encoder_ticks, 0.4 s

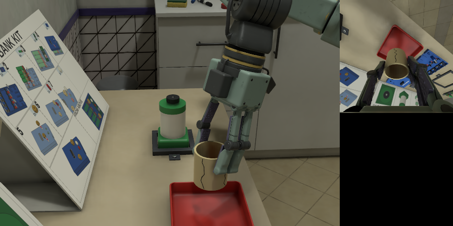R joints 32 107 -78 127 94 -80 62, 590 255 120, 26 18 -95, -58 81 -1, 55. Torso joints 618. Camera 659 812 474, 0 -89 -45, -100 0 -1
2408,3267,1156,3488,3123,1134,2755,55,618

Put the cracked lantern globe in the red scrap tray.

2380,3249,1111,3496,3075,1161,2778,50,619
